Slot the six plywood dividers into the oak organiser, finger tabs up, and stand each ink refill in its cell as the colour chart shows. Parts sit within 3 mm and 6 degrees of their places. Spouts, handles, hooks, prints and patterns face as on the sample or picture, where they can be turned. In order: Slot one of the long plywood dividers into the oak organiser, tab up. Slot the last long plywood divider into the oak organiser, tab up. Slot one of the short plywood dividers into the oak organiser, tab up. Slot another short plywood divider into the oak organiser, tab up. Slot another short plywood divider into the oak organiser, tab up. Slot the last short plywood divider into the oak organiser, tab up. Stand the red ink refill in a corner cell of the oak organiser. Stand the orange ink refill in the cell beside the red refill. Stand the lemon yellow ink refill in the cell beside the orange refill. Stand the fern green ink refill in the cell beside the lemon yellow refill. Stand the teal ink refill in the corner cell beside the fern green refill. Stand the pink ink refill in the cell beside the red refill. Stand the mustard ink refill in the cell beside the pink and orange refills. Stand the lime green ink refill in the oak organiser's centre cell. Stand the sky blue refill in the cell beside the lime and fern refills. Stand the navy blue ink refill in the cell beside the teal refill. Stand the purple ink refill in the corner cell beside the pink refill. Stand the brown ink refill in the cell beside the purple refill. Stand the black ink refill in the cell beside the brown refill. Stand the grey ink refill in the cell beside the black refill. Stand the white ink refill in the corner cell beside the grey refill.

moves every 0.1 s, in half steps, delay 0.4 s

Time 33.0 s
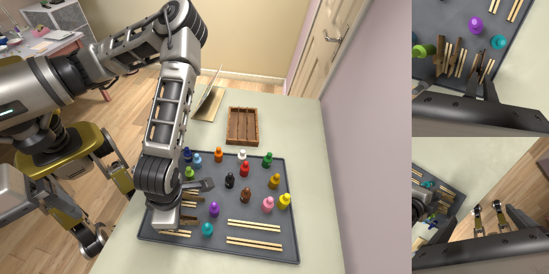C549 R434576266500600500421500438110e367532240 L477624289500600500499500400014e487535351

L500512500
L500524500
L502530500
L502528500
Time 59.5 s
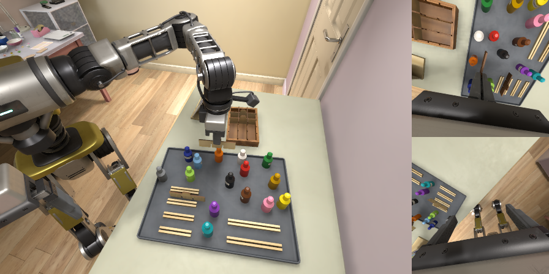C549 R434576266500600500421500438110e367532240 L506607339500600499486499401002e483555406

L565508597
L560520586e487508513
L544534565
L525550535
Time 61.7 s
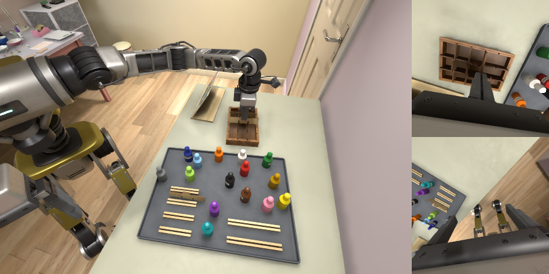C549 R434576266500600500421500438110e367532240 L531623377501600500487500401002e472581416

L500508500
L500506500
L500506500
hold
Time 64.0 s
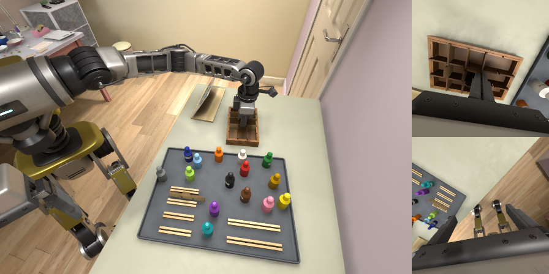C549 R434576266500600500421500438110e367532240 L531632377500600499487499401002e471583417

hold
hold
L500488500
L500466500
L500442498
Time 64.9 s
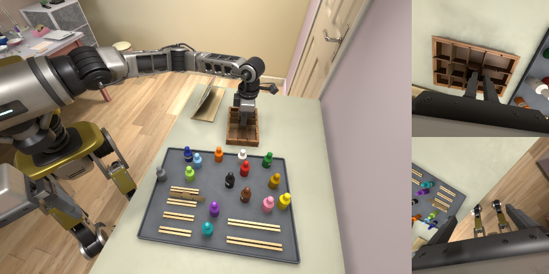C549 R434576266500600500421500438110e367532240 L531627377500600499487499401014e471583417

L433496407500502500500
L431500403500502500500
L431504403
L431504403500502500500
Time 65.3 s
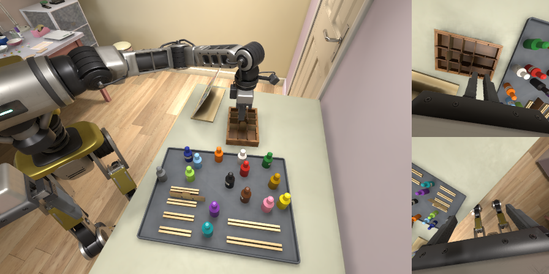C549 R434576266500600500421500438110e367532240 L525615368500600500486500401014e474580416

L431502403
L431502403498502502500e534392437
L431504403
L429504401
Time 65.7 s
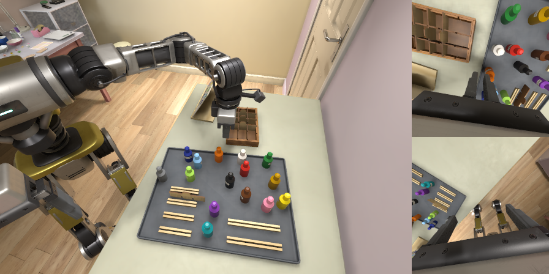C549 R434576266500600500421500438110e367532240 L510615348501600501485501401014e478572412

L429502401498502502500
L435510407
L443522420e509470406
L461534444
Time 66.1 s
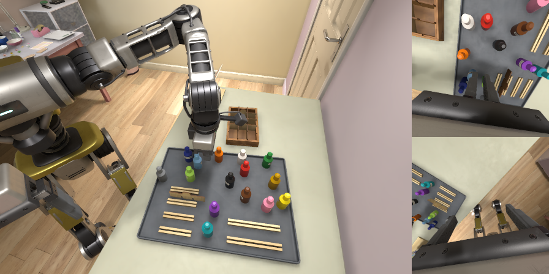C549 R434576266500600500421500438110e367532240 L496615327500600501484501401014e485549399

L482540474
L497534494
hold
L502504498
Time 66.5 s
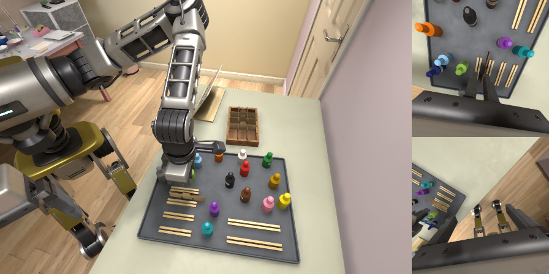C549 R434576266500600500421500438110e367532240 L482618309500600501483501401014e488536377

hold
hold
L500512500
L500524500
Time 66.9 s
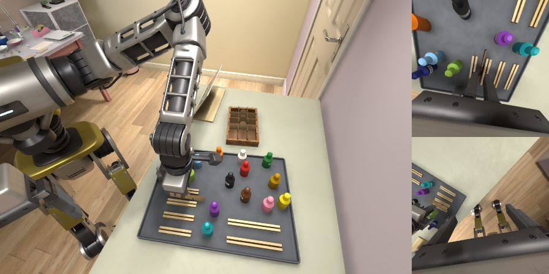C549 R434576266500600500421500438110e367532240 L481624307500600500483500401014e489537371

L500530500
L500528498e502500484
L500524500e500496484
L500520500e499496486
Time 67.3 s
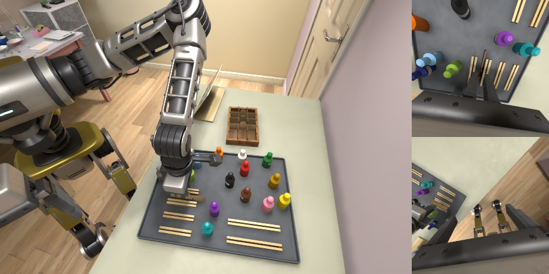C549 R434576266500600500421500438110e367532240 L481626307500600500483500401014e489537371

L500512500e499498492
Le498496496
hold
hold
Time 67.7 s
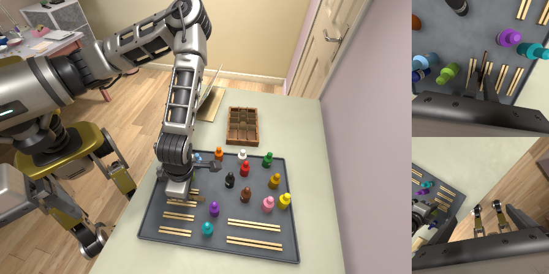C549 R434576266500600500421500438110e367532240 L481631307500600500483500401014e490538368

L500500500500500500486
hold
hold
hold
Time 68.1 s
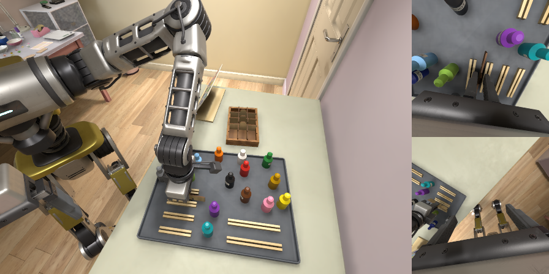C549 R434576266500600500421500438110e367532240 L481632307500600500483500401014e489537366

L500498500
L500488500
L500472500
L500450500
L500430500
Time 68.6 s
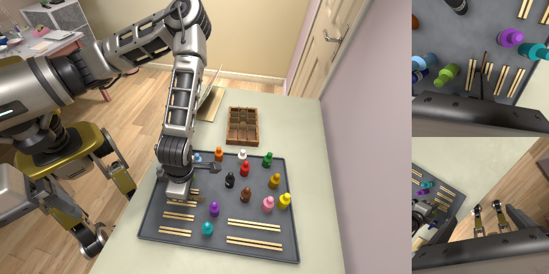C549 R434576266500600500421500438110e367532240 L481632307500600500483500401002e489537366

L502414504
L511410513e488482545
L534434542e493508570
L559466572
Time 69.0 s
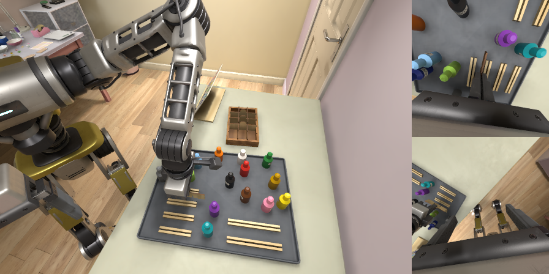C549 R434576266500600500421500438110e367532240 L482626307500600500483500401002e488535369

L572488589500498500500
L575498596
L577502596502498498500
L579502596
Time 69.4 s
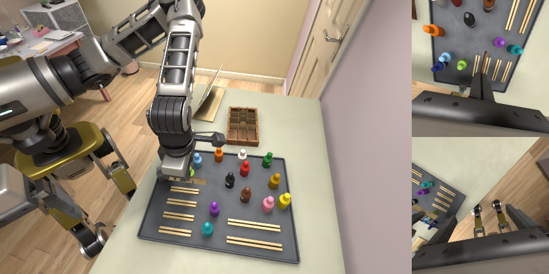C549 R434576266500600500421500438110e367532240 L485609311500600500483500401002e486532380

L579502598502498500500
L577502598502496500500e482620540
L575504598e482596522
L575506598e483564514
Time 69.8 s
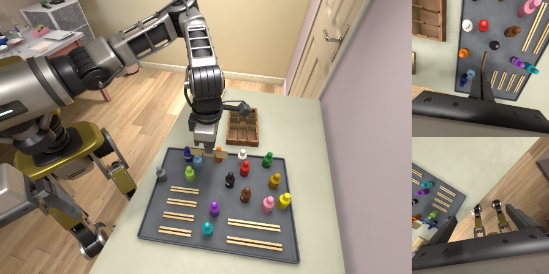C549 R434576266500600500421500438110e367532240 L501607331500600499484499401002e483546401

L571514591504498498500e487544507
L563526580e489532505
L541544552502498498500
L520558524
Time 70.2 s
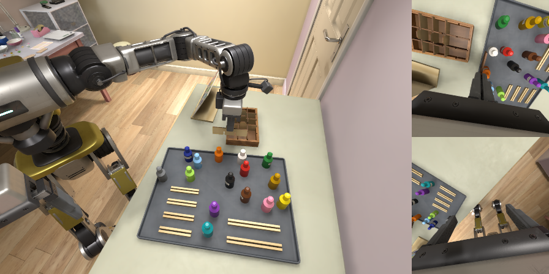C549 R434576266500600500421500438110e367532240 L517607352499600498486498401002e479570411

L507558507
L502548502
L502528502
hold
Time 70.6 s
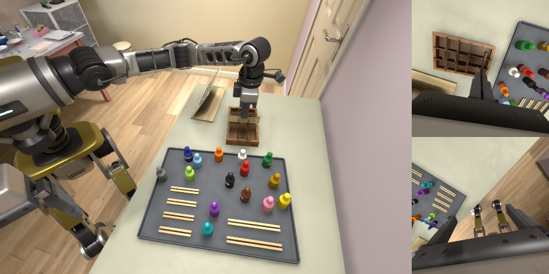C549 R434576266500600500421500438110e367532240 L529613367499600499487499401002e477578412

hold
hold
L500506500
L500514500
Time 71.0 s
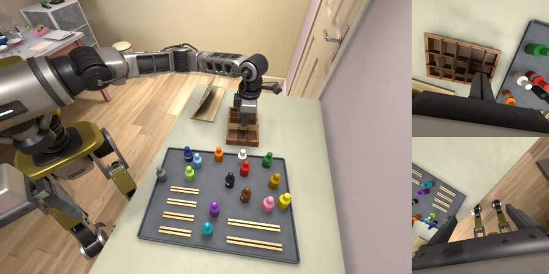C549 R434576266500600500421500438110e367532240 L530623368500600500487500401002e475582413

L500516500
L500514498
L500512498
L500508500
L500506500
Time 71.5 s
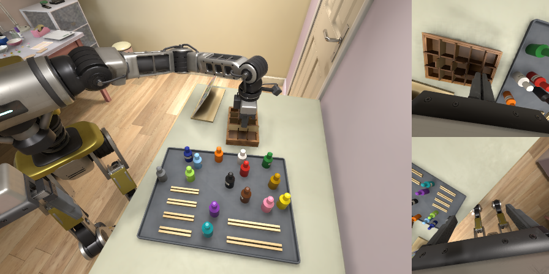C549 R434576266500600500421500438110e367532240 L530624368500600500487500401002e475582413

L500508500
L500504500
hold
hold
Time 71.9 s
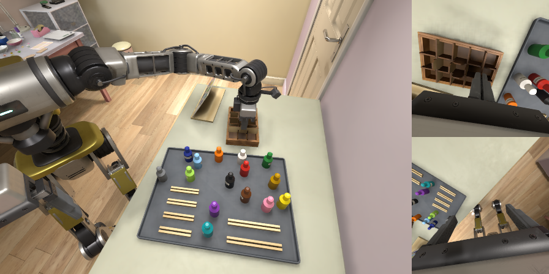C549 R434576266500600500421500438110e367532240 L530626368500600500487500401002e475583413

L502502500
L500506500
L500508500
L500508500
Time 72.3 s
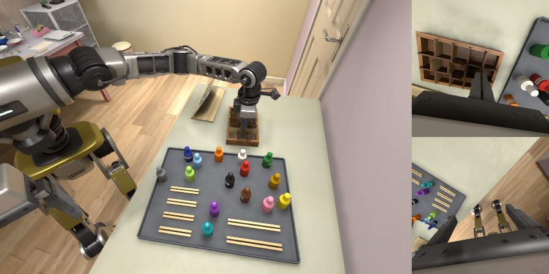C549 R434576266500600500421500438110e367532240 L530627368500600500487500401002e475583413

hold
L500502500
hold
hold
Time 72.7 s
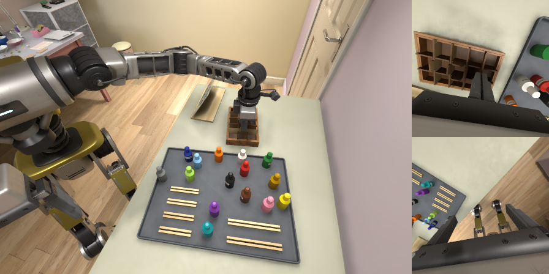C549 R434576266500600500421500438110e367532240 L530629368500600500487500401002e474583413

L500506500
L500512500
L500514500
L500512500
hold
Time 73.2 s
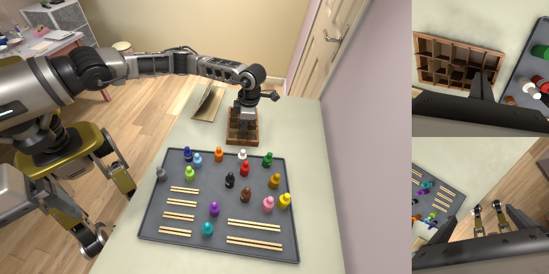C549 R434576266500600500421500438110e367532240 L530629368500600500487500401002e474584413

hold
hold
L500504500500500500524
hold
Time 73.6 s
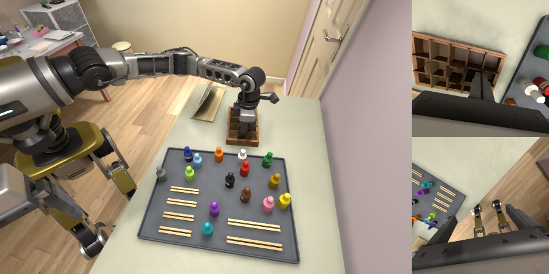C549 R434576266500600500421500438110e367532240 L530631368500600500487500401002e474584413

hold
hold
L498488500
L500468500
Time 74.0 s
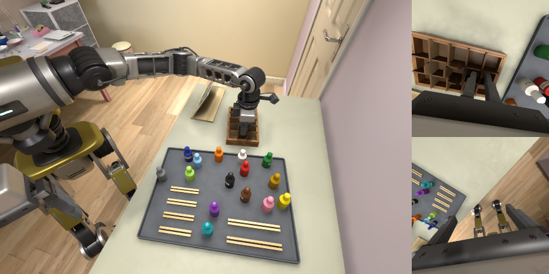C549 R434576266500600500421500438110e367532240 L530632368500600500487500401026e474584413

L500446498
L500428496
L499434472500502500500
L495458431500506500500
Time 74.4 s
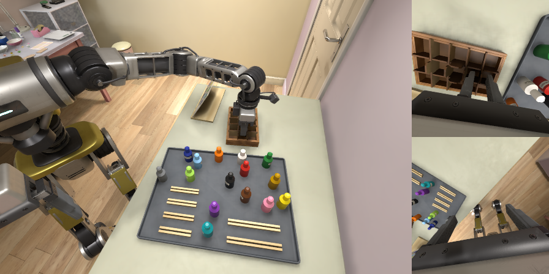C549 R434576266500600500421500438110e367532240 L530630368500600500487500401026e474584413

L495482411500508500500
L494496413500506500500e531344455
L492502417500506500500e527376432
L491510405498508502500
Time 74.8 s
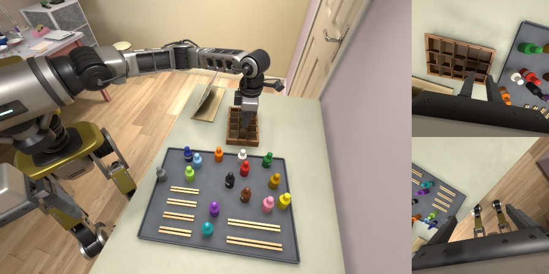C549 R434576266500600500421500438110e367532240 L530617364500600500486500401026e477578412

L494508399498508500500
L492506415498506500500
L494504441498504500500
L497504470
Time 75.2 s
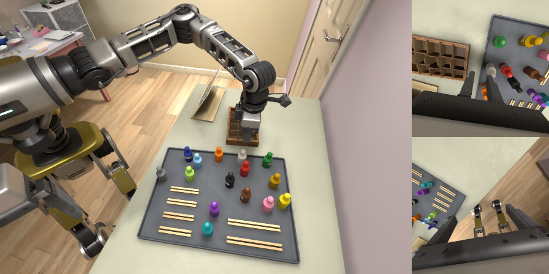C549 R434576266500600500421500438110e367532240 L528616345500600501480501402026e484549402

L501502488498502500500
hold
L500500500
hold
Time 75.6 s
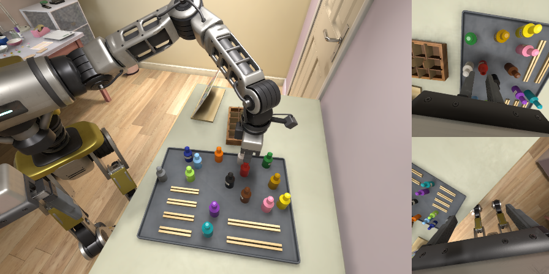C549 R434576266500600500421500438110e367532240 L527617329500600501477501403026e488540386

L500512500
L500524498
L500530498
L500528498
L500526500
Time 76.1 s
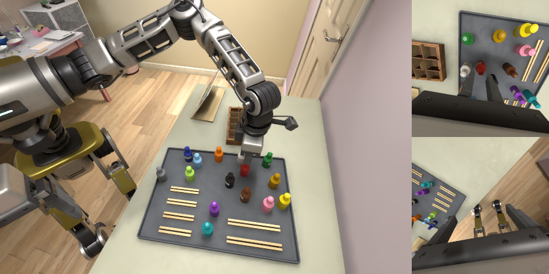C549 R434576266500600500421500438110e367532240 L527617328500600500476500403026e488540385

L500524500
L500516500
hold
hold
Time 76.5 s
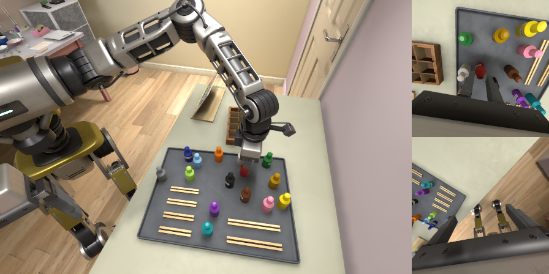C549 R434576266500600500421500438110e367532240 L527623328500600500476500403026e489541383

L500498500500500500474
hold
hold
hold
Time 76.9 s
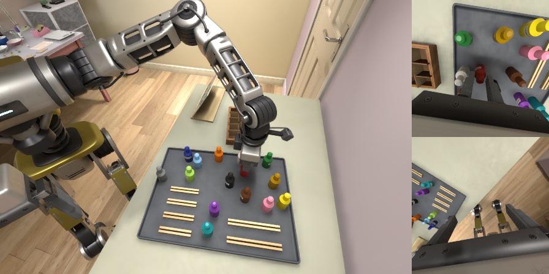C549 R434576266500600500421500438110e367532240 L527626328500600500476500403026e489542382

L500498500
L500478500
L500452500
L500426500
L502410504500496502500e488480519
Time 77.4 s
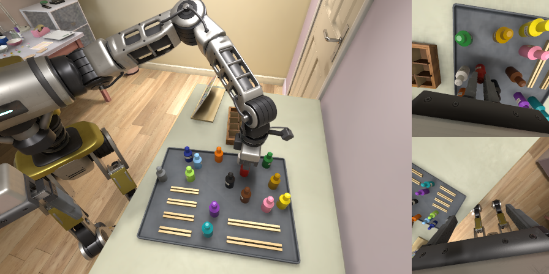C549 R434576266500600500421500438110e367532240 L527626328500600500476500403014e489542382

L505414527500476500500
L513432555500450500500
L518460582500424500500
L522486601502408500500
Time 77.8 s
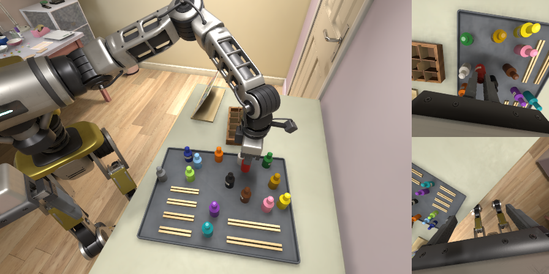C549 R434576266500600500421500438110e367532240 L527616328500600500476500403014e488539384

L526502609502402500500e483554571
L524504607502402500500e483574567
L518504582502424500500e490574545
L511502551502452500500e494554523
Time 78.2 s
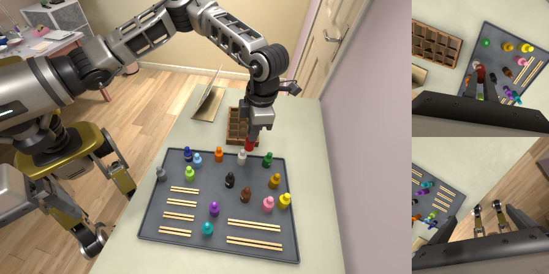C549 R434576266500600500421500438110e367532240 L530601339500600499511499401014e484538395

L508502537502466500500e497532512
L507500533502470500500e491502513
L507500533502470500500e487466511
L507500535500468498500
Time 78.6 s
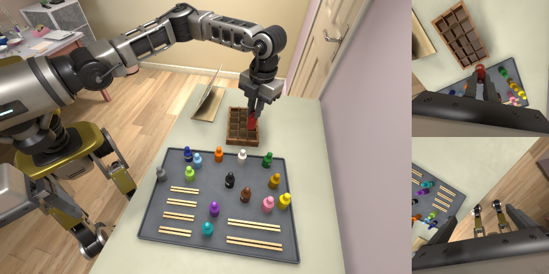C549 R434576266500600500421500438110e367532240 L534602360500600499570499429014e481552408

L511500551500454500500
L518500580500426500500
L522502601500408500500
L522500603502404498500
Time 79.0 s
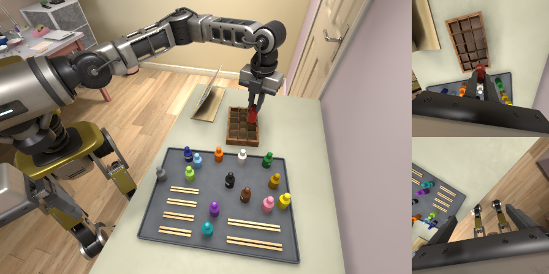C549 R434576266500600500421500438110e367532240 L536602367500600500586500448014e479553411

L520506586502420498500
L512516559500446500500
L507518533500470500500
L503510512
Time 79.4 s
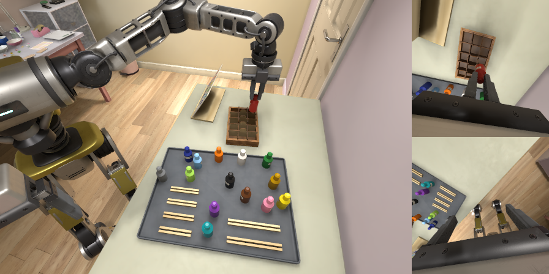C549 R434576266500600500421500438110e367532240 L540602383500600499600500497014e474545414

hold
hold
hold
hold
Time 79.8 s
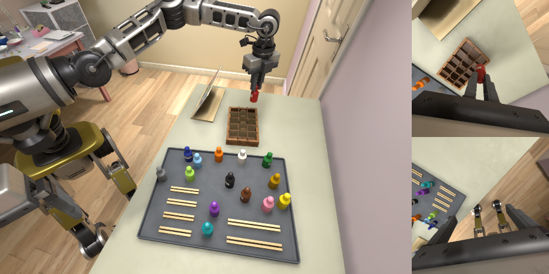C549 R434576266500600500421500438110e367532240 L543605397500600500591500541014e473543415

L500500498
L500502498
hold
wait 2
L500512500494504497500
